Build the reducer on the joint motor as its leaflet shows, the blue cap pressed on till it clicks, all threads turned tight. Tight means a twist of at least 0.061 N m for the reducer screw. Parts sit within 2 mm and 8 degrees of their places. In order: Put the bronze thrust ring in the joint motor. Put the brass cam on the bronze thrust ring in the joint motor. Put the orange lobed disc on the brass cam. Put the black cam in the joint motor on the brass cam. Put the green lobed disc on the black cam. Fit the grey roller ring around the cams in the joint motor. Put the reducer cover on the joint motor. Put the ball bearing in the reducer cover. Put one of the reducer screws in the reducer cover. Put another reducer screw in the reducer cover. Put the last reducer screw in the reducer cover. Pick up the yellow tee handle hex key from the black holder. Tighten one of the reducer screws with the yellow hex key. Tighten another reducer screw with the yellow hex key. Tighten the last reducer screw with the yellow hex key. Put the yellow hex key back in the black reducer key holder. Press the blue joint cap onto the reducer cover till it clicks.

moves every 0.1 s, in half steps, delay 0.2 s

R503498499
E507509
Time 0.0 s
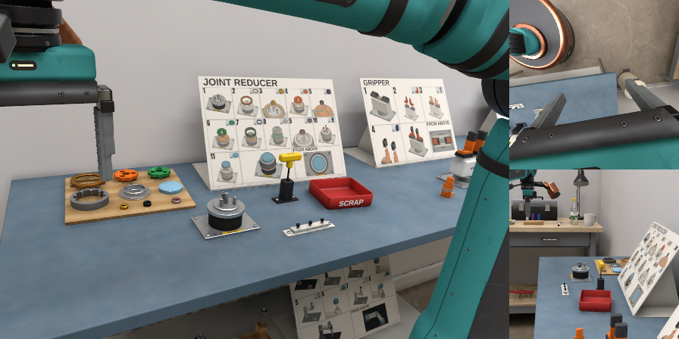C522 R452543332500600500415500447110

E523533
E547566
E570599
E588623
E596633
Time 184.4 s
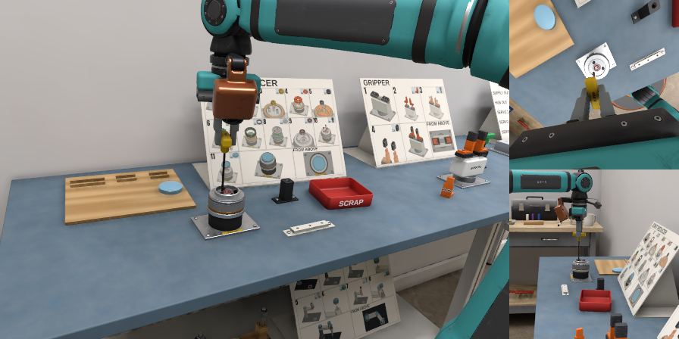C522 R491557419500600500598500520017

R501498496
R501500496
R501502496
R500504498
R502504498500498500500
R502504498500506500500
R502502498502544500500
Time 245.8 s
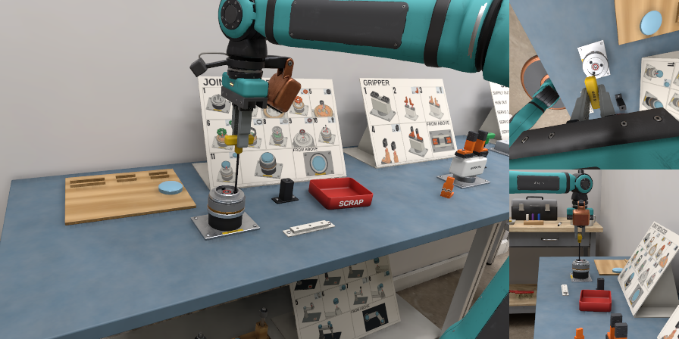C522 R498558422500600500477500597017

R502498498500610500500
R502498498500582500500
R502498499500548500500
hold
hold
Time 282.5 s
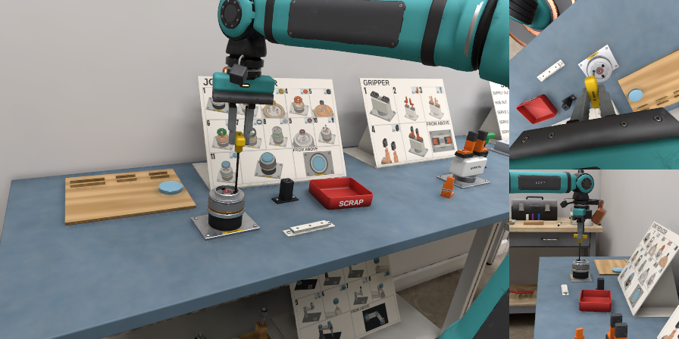C522 R498558423500600500401500486017

R502500498500528500500
R504500499498544500500
R504498498500552498500
R504498498500544498500
R504498498500528498500
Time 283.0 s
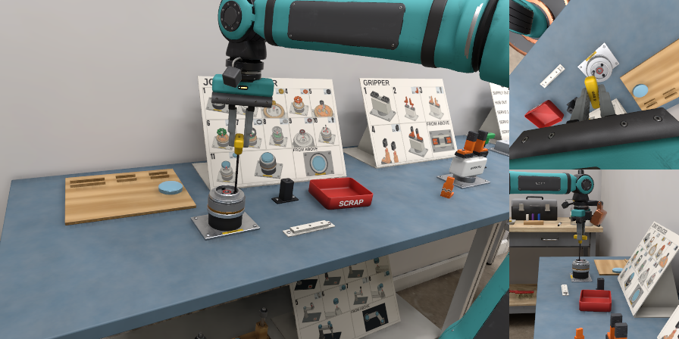C522 R498559424500600500400500507017

hold
hold
hold
hold
R504498497500526500508
R504498497500548500500
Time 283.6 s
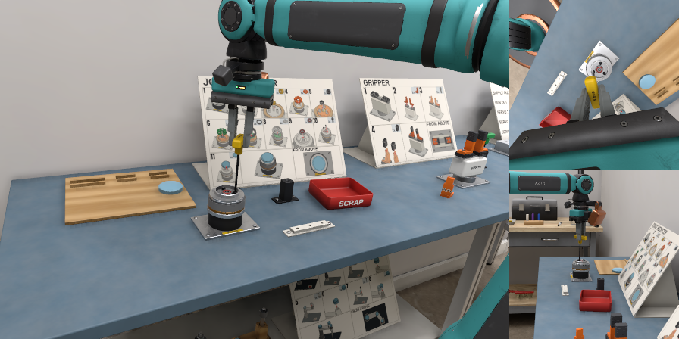C522 R498559424500600500402500519017

R504498499500558500500
R504498499499550498500
R504498498499532498500
hold
hold
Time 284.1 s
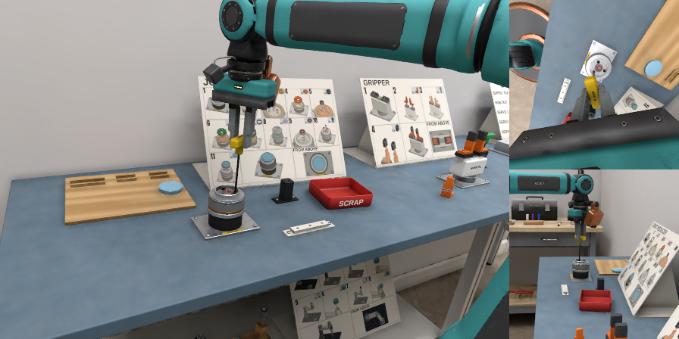C522 R499559423500600500413500550018

hold
hold
R503498498500526500500
R503498498500554500500
R505498497500576500500
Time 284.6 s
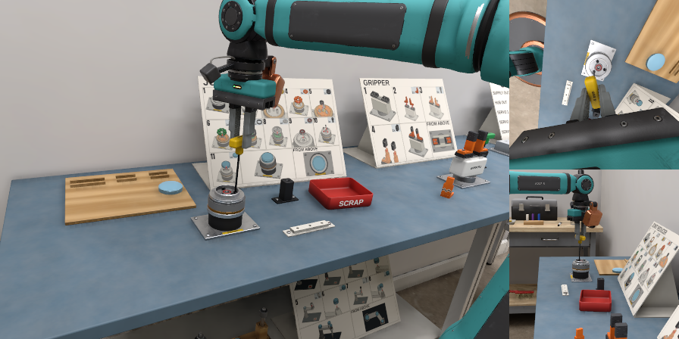C522 R499559423500600500416500554018

R505498496500580500500
R504498496501568499500
R504498495501552498500
R502498497501532498500
hold
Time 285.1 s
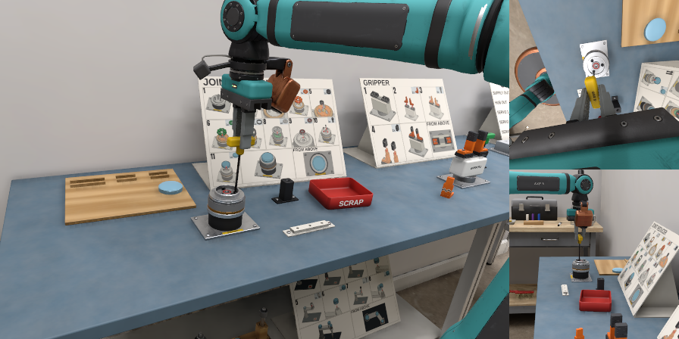C522 R499559423500600500453500588018

hold
hold
hold
R503498499500518500500
R503498497500536500500
R503498497500550500500
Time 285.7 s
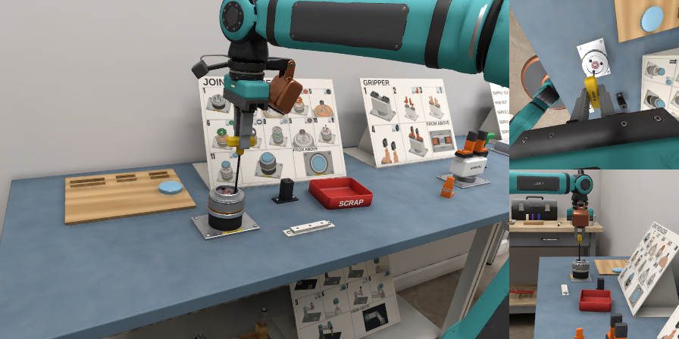C522 R499559423501600500460500591017

R504498495500554500500
R502498494500556500500
R503498494500554500500
R502498496500550500500
R502498496500542500500
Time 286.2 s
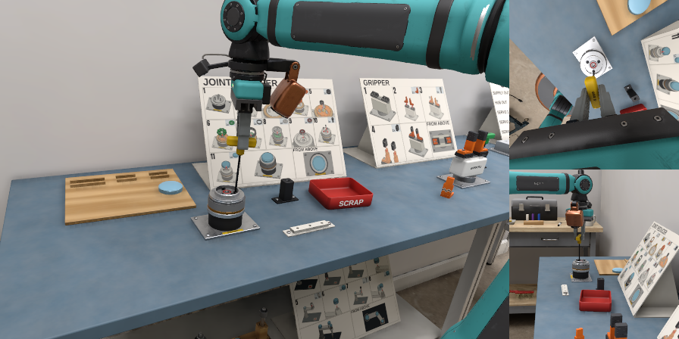C522 R499559422500600500499500600018

R502498498500528500500
hold
hold
R502498498500502500500
hold
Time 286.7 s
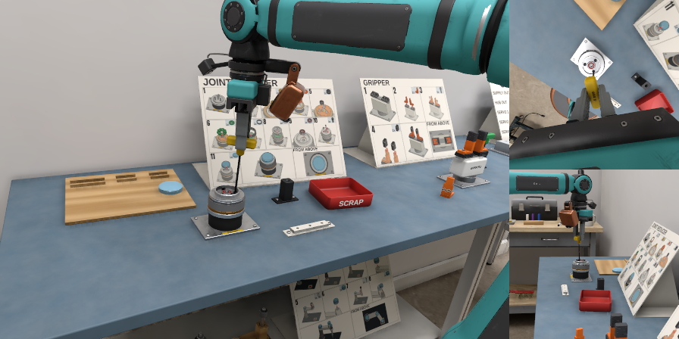C522 R499559422500600500518500598017

hold
hold
R502498498500512500500
R502498498500526500500
R501498496500536500500
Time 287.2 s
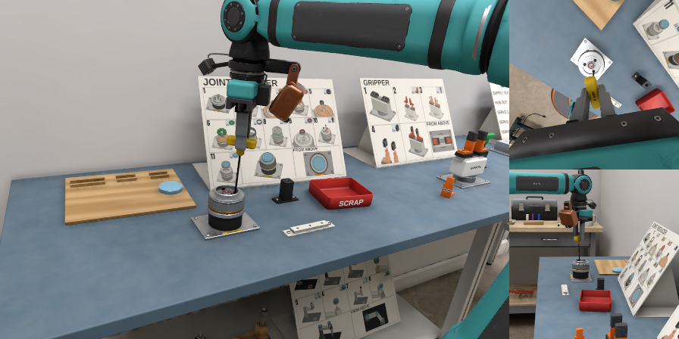C522 R499559422500600500520500598017

R501498496500538500500
R501498496500538500500
R501498497500536500500
R501498497498526501500
hold
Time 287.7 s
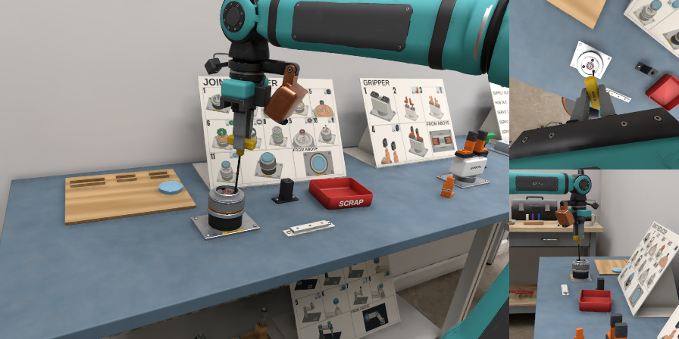C522 R499559421500600500548500588017

R501498497500506500500
hold
hold
R502498499
R502498499500490500490
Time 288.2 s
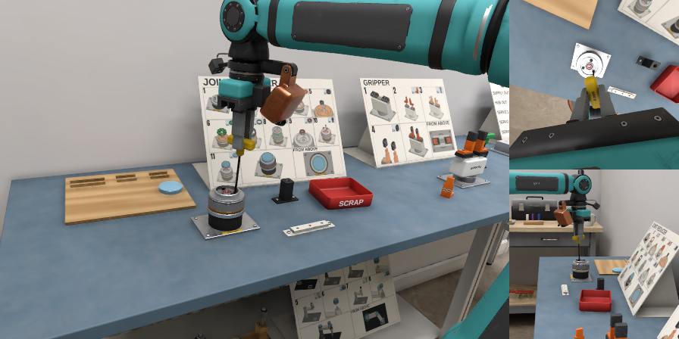C522 R499559421500600500552500586017

R503498501500474500500
R503496501500468500500
R503496501500476500500
R502490499500486500500
R502484499500492500500
R502482499500484500500
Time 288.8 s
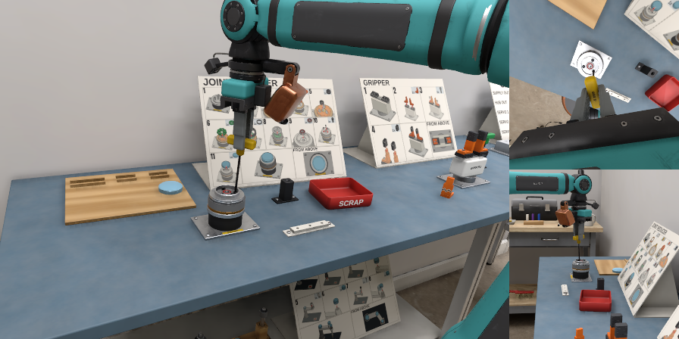C522 R499559422500600500538500593017

R500488500500468500500
R501494502500454500500
R501498502500446500500
R503498503500442500500
R502498502500442500500
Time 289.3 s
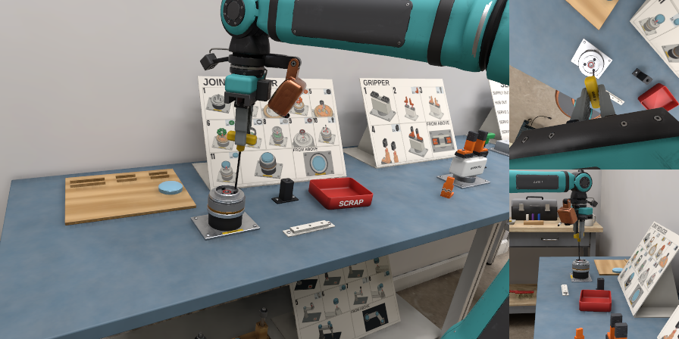C522 R499557422500600500518500598017

R502498502500442500500
R500500502502442500500
R500500502502442500500
R500500502500442500500
R501498502500442500500
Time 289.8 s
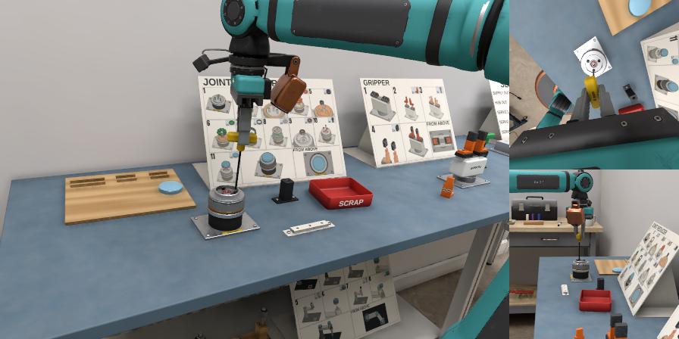C522 R499557423501600500476500597017

R501498503499442502500
R499498502499442502500
R499498502500442500500
R499498502500442500500
R499498501500442500500
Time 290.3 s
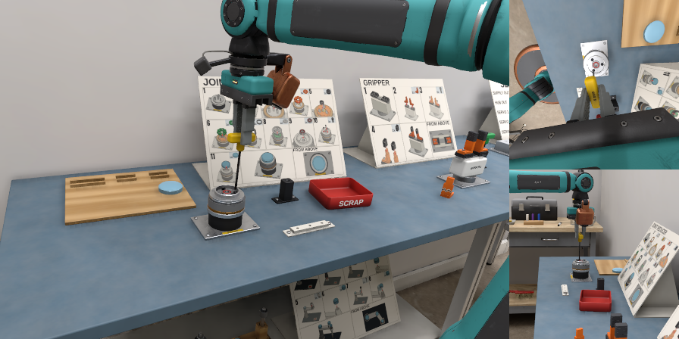C522 R499557423500600500437500578017

R500500500501442501500
R499500498501442502500
R499500498500442500500
R497498499500444500500
R498498501500444500500
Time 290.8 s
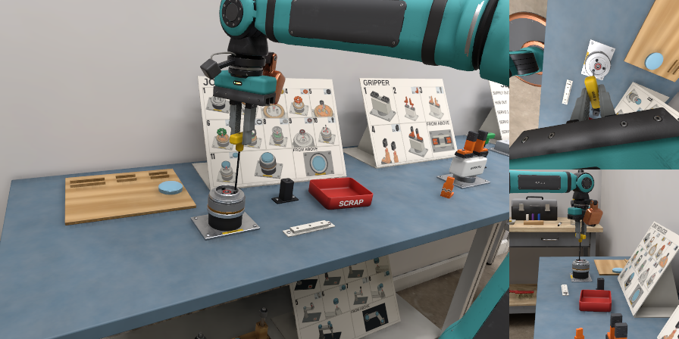C522 R499557424500600500410500544017

R498498501500442500500
R500498498500442500500
R498498498500442500500
R500498498500452500500
R500498498
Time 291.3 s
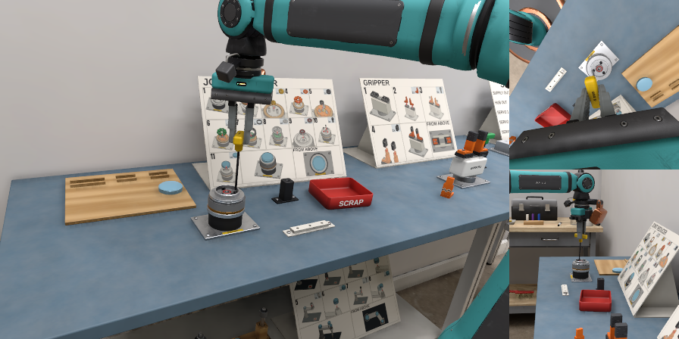C522 R498557424500600500400500503017

hold
hold
R502498498500498500500
hold
hold
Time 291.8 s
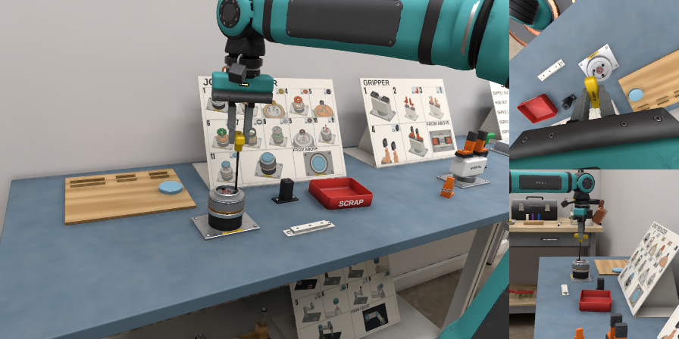C522 R498557424500600500401500486017

R500498498
R500500498
R500502498
R500504498
R500504498
R500504500500504500500
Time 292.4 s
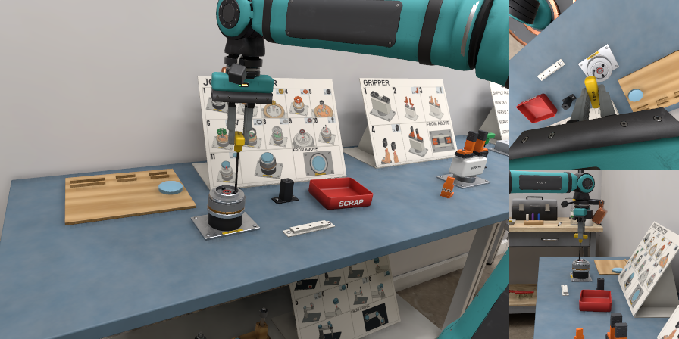C522 R497558424501600500401501486017

R502502500500520500500
R504500499500538502500
R506498499500550502500
R506498498500550502500
R504498498500536500500
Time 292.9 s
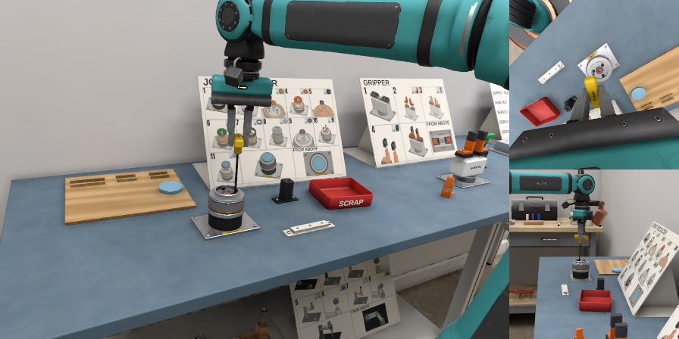C522 R498559424500600500400500499017

hold
hold
hold
hold
R502498498500514500508
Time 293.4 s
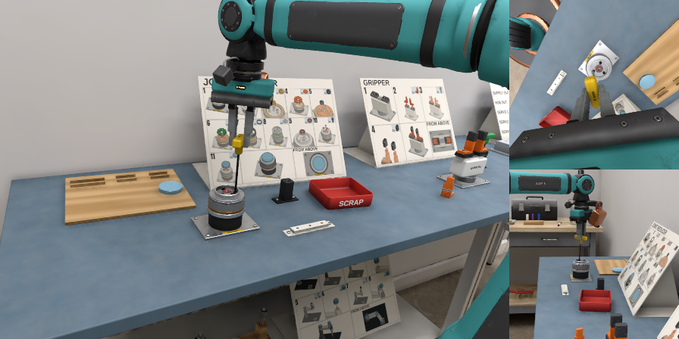C522 R498559424500600500402500519017

R504498497500526500500
R504498497500536500500
R504498499500538500500
R504498499500538500500
R504498499500536500500
R504498498500526500500
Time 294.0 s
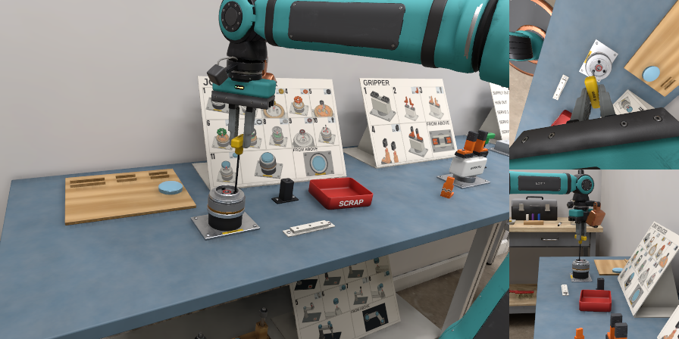C522 R498559424500600500408500538017

hold
hold
hold
hold
hold
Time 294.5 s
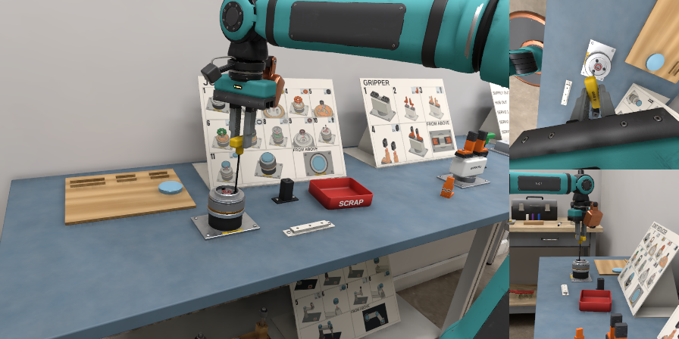C522 R499559424500600500414500551017

hold
R503496498500520500500
R503496498500538500500
R504496495502550499500
R504496495502554499500
R505498496500554500500
R504498496500554500500
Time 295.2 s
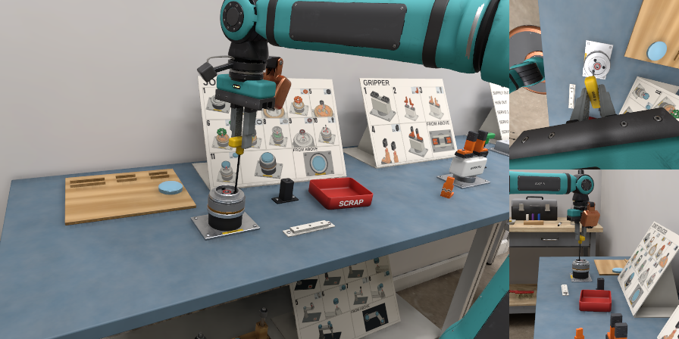C522 R499559424500600500429500571018

R504498495500550500500
R502498497500544500500
R502498497500530500500
hold
hold
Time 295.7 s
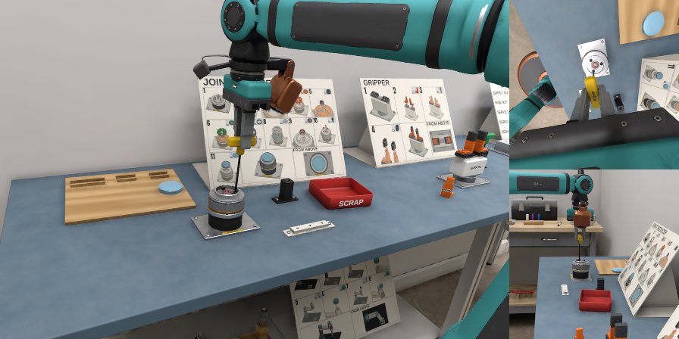C522 R499559423500600500457500590017

hold
hold
R503498499500518500500
R503498497500536500500
R503496497500550500500
R504496495500554500500
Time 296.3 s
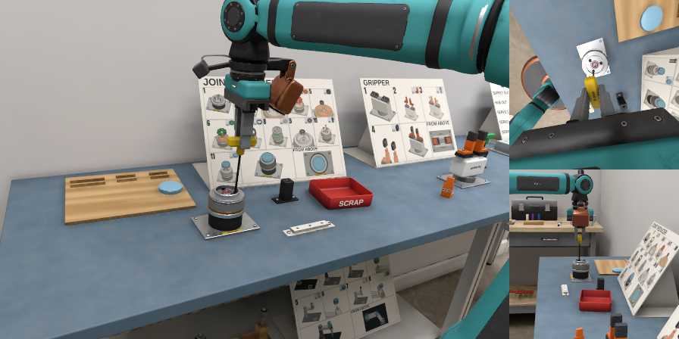C522 R499559423500600500464500593018

R502496494500554500500
R503496494500554500500
R503496494500550500500
R502496496500544500500
R502496496500528500500
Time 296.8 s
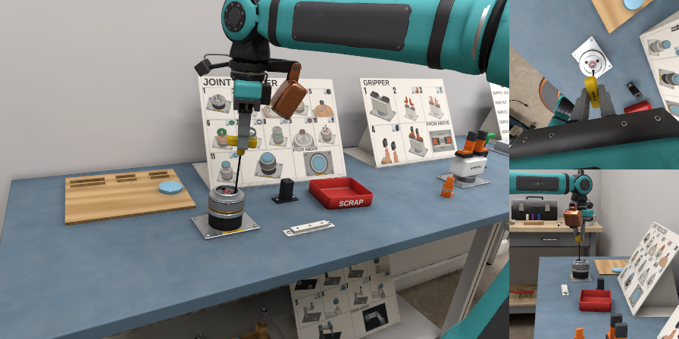C522 R500559422500600500506500600018

R502496498500514500500
hold
hold
hold
R502498498500514500500
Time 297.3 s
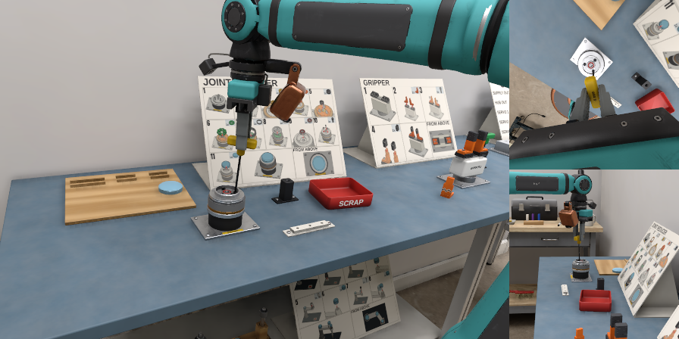C522 R500559422500600500519500598017

R502498498500526500500
R501498496500536500500
R501498496500538500500
R501498496500538500500
R500498496500536500500
R501498497500526500500
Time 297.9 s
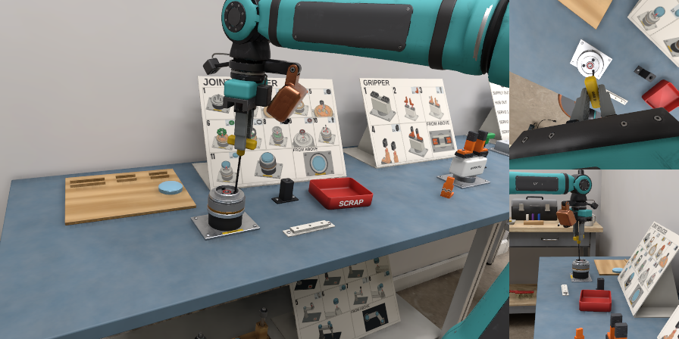C522 R500559422500600500538500592017

hold
hold
R502498499500502500500
hold
hold
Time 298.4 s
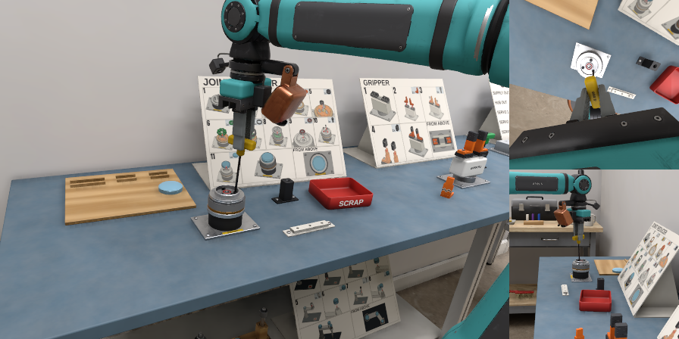C522 R500559421500600500551500586017

R502498499500484500490
R503496501500470500500
R503496501500468500500
R502494499
R502488499502488499500
R502482499502490499500
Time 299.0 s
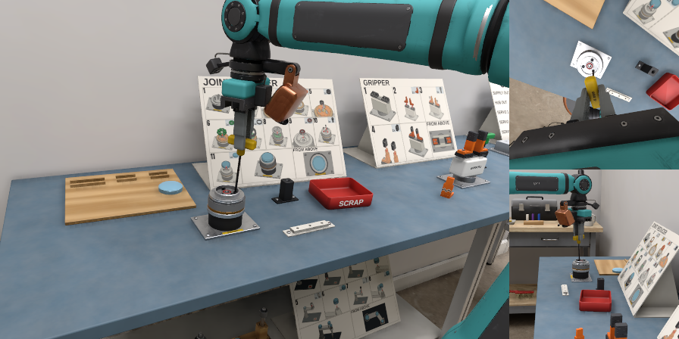C522 R500559422500600500539500592017

R502484499500476500500
R501490502500460500500
R501496502500448500500
R501498504500444500500
R502498502500442500500
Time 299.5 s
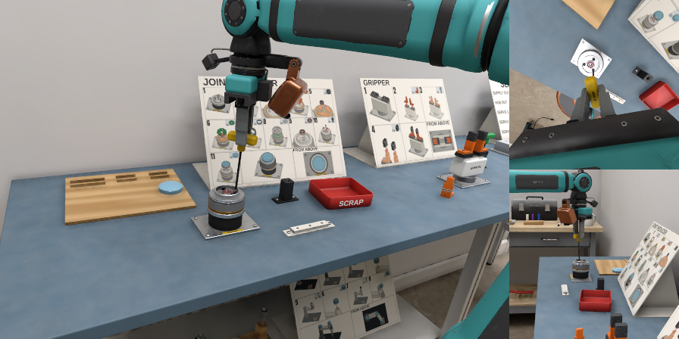C522 R500557422500600500522500598017

R500498502500442500500
R500500502500442500500
R500500504500442500500
R501500504500442500500
R500498502500442500500
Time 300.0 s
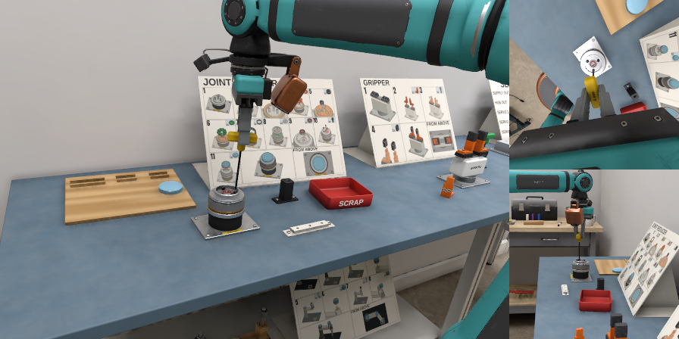C522 R500557423500600500480500598017

R499498502502442501500
R499498502502442501500
R499498502500442500500
R500498500500444500500
R499500502500444500500
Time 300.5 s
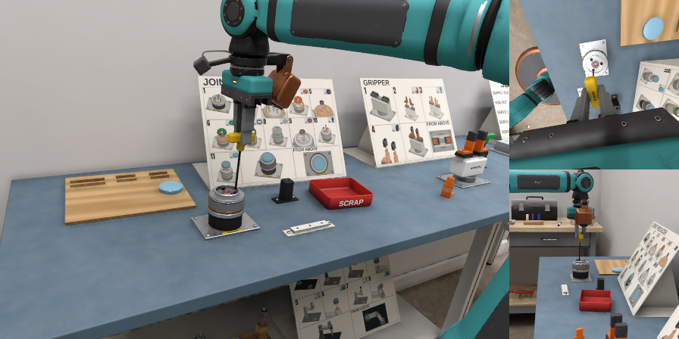C522 R499557424500600500440500580017

R499500501500442500500
R498500501500442500500
R497498500500442500500
R499498498500442500500
R497498499500442500500
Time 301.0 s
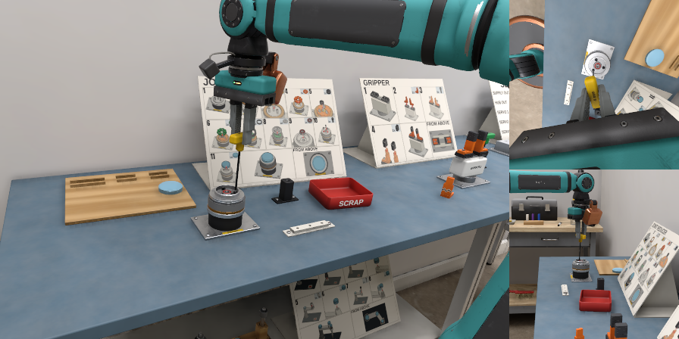C522 R499557424501600500412500548017

R497498499500442500500
R498498499501442502500
R498498498500442502500
R500498498500446500500
R500498498500462500500
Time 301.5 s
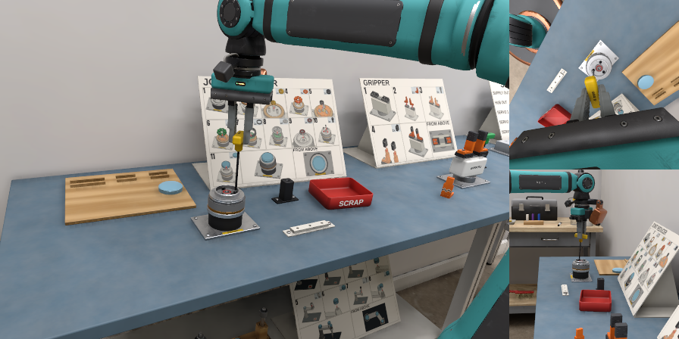C522 R498557424500600500400500503017

hold
R500498498
R500498498500498500500
hold
R502498498
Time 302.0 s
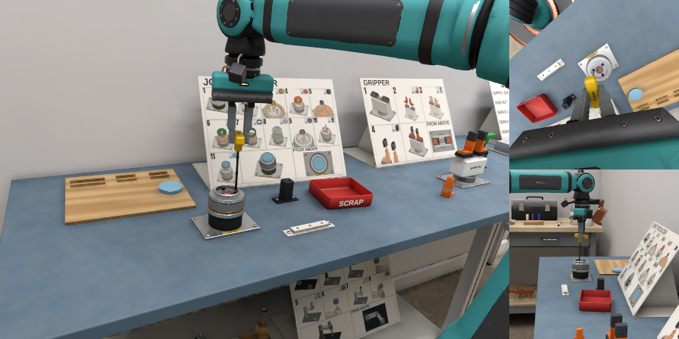C522 R497557424500600500401500486017

hold
R502500498
R502502498
R502504498
R502504498
R500504498
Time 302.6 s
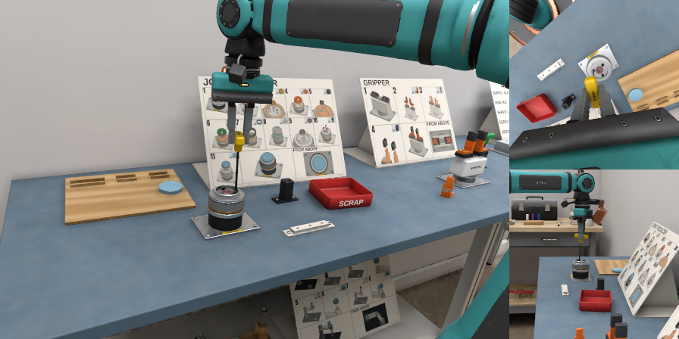C522 R497558424500600500401500486017

R500502498500504500500
R502502498500514500500
R504500499500522500500
R504498498500528500500
R504498498500534500500
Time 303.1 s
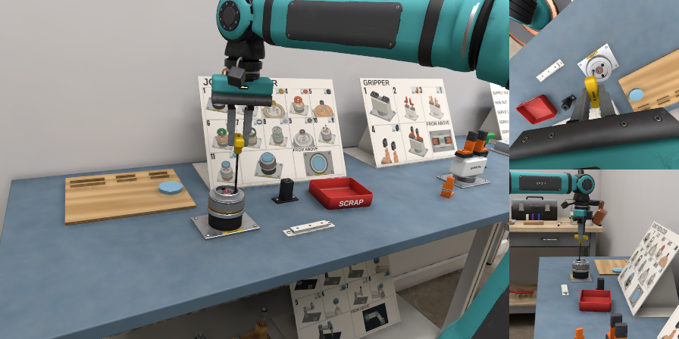C522 R497559424500600500400500490017

R504498498498542500500
R504498498498538498500
R504498498498526498500
hold
hold
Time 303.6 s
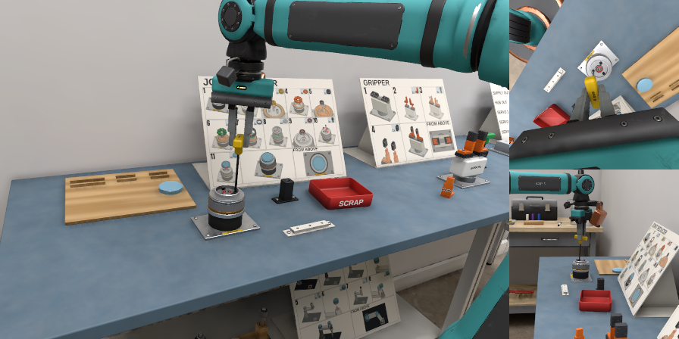C522 R498559424500600500401500516017

R502498498500500500500
hold
hold
R504498499500512500508
R504498499500526500500
R504498497500536500500
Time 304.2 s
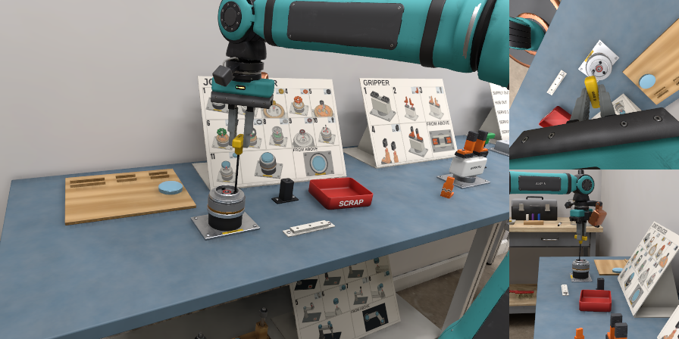C522 R498559424500600500402500519017

R503498497500538500500
R503498497500540500500
R504498499500538500500
R504498498500528500500
hold
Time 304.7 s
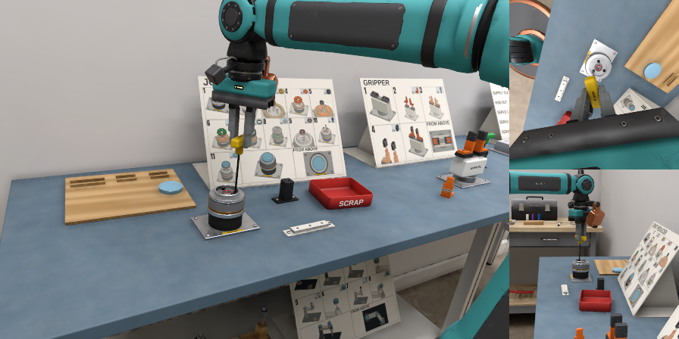C522 R499559424500600500410500543018

hold
hold
hold
R503498498500514500500
R502498496500528500500
R502498496500538500500
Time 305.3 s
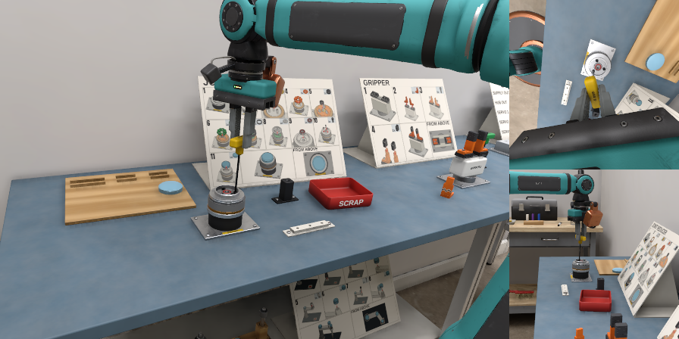C522 R499559424500600500414500551018

R502498496500542500500
R502498496500542500500
R505498496500542500500
R504498496500542500508
R504498496500544500500
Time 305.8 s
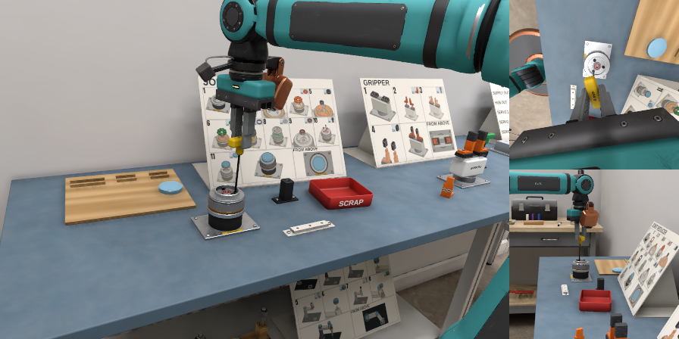C522 R499559424500600500431500572018

R501498496500544500508
R501498496498540499500
R502498497498528499508
hold
R503498499500508500508
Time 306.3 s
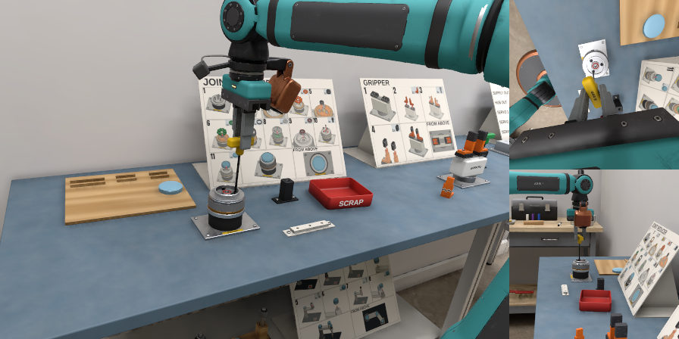C522 R499559423500600500455500589021

R503498499500504500500
hold
hold
R501498498500478500490
R500498500500456500500
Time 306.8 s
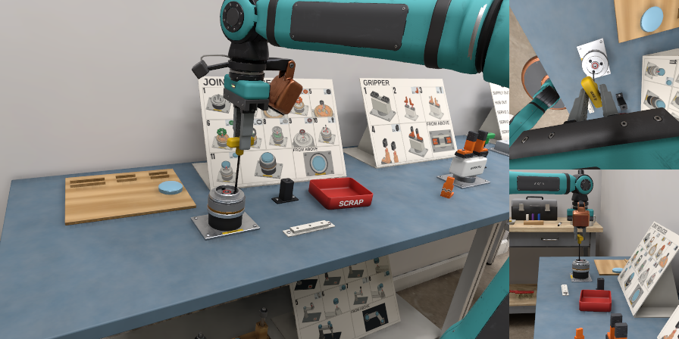C522 R499559423500600500459500591022

R500498500500440500500
R499498502500438500490
R500496500500454500491
R500494500500474500491
R501484499500488500491
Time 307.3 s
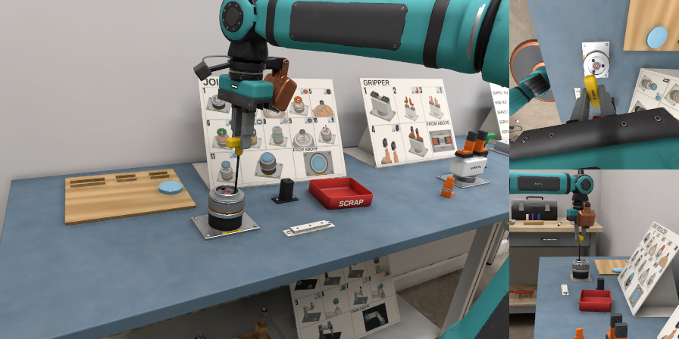C522 R499559423500600500431500573017

R501478499500488500500
R500478500500472500500
R499486498500450500500
R497494500500436500500
R497496499501428502500
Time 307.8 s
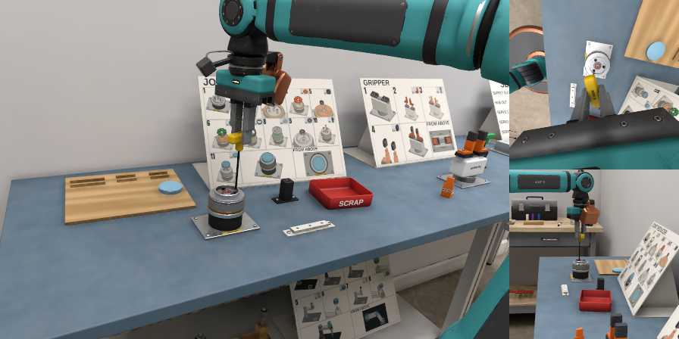C522 R499556423501600500418501557017

R497496499501428502500
R497496499501428502500
R498496499500428500500
R498498498500428500500
R498498498500428500500
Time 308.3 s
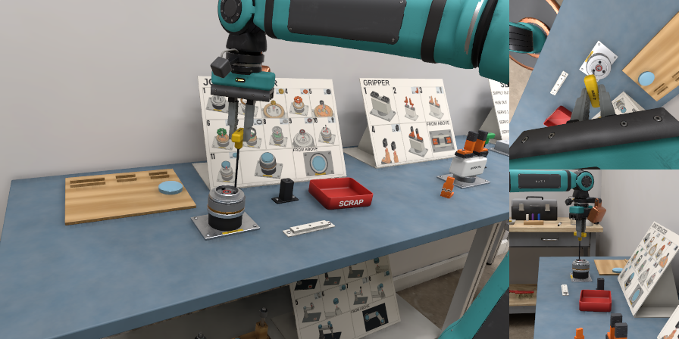C522 R498556424500600500401500512017

R498496498500428500500
R499496496500426500500
R499496496500426500500
R500496496500428500500
R499496497499428502500
